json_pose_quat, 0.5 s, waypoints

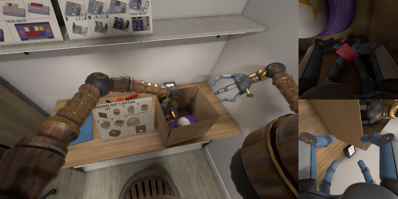R 552 -584 318, 23 67 -71, 83 24 50, 99, tips 0 -60 179, 59 0 179, 0 59 179, -60 0 179. L 558 -239 102, 5 2 -100, -76 65 -2, 37, tips 0 27 178, 37 0 180, 0 -29 179, -36 0 180. Base. Camera 110 -19 907, 61 -11 -78, -18 -98 0
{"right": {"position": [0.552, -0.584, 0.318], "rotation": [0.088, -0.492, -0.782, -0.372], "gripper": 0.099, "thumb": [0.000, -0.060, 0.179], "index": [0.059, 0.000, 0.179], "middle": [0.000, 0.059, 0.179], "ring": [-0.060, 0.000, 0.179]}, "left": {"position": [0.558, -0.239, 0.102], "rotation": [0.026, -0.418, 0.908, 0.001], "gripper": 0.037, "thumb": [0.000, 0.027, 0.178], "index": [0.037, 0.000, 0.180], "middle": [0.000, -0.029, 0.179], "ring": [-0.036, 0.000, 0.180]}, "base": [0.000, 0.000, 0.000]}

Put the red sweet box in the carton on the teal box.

{"right": {"gripper": 0.100, "index": [0.060, 0.000, 0.179], "middle": [0.000, 0.060, 0.179]}, "left": {"position": [0.559, -0.239, 0.099], "rotation": [0.027, -0.418, 0.908, 0.001], "gripper": 0.040, "thumb": [0.000, 0.030, 0.178], "index": [0.038, 0.000, 0.180], "middle": [0.000, -0.030, 0.179], "ring": [-0.037, 0.000, 0.180]}}
